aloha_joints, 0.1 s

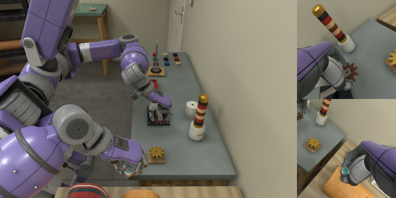R joints 153 95 -94 133 -94 78 -149, 412 -324 149, 0 0 -100, 99 14 0, 17, tips 15 31 124, 24 62 125, 6 63 125, -10 43 55. L joints 128 19 -88 108 58 -91 89, 524 -35 78, 0 0 -100, -100 0 0, 24, tips 15 -19 124, 15 -73 125, 6 -43 71, -10 -40 63. Torso joints 313. Base. Camera 450 -661 629, 3 81 -59, 100 -2 2
[2.241, 0.331, -1.544, 1.893, 1.015, -1.591, 1.546, 0.25, 0.015, -0.019, 0.124, 0.015, -0.073, 0.125, 0.006, -0.043, 0.071, -0.010, -0.040, 0.063, 2.667, 1.654, -1.633, 2.313, -1.635, 1.367, -2.596, 0.18, 0.015, 0.031, 0.124, 0.024, 0.062, 0.125, 0.006, 0.063, 0.125, -0.010, 0.043, 0.055, 0.313, 0.000, 0.000, 0.000]

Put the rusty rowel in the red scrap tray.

[2.239, 0.275, -1.539, 1.848, 1.013, -1.601, 1.553, 0.10, 0.015, -0.030, 0.122, 0.016, -0.061, 0.123, 0.006, -0.043, 0.069, -0.010, -0.040, 0.061, 2.667, 1.655, -1.633, 2.313, -1.634, 1.366, -2.597, 0.02, 0.016, 0.043, 0.120, 0.023, 0.056, 0.124, 0.005, 0.057, 0.122, -0.010, 0.043, 0.056, 0.313, 0.000, 0.000, 0.000]
